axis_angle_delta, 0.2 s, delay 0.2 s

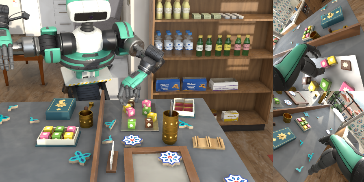R 445 -396 229, 0 0 -100, 100 0 0, 96, tips 15 -12 123, 21 106 124, 4 106 125, -13 107 122, -28 104 102. L 643 49 71, 1 0 -100, -12 99 -1, 41, tips 15 -19 125, 23 -75 126, 6 -75 125, -10 -40 66, -22 -39 60. Base. Camera 1724 -333 602, -86 33 -39, 35 93 0

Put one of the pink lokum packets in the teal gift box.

right position: 0.0 0.0 0.0
left position: 0.2 0.0 -2.7; rotation: 0.90 0.41 -0.16 0.6; gripper: 4.1; thumb: 0.0 0.0 0.0; ring: 0.0 0.0 0.0; little: 0.1 0.0 0.0
base: 0.0 0.0 0.0
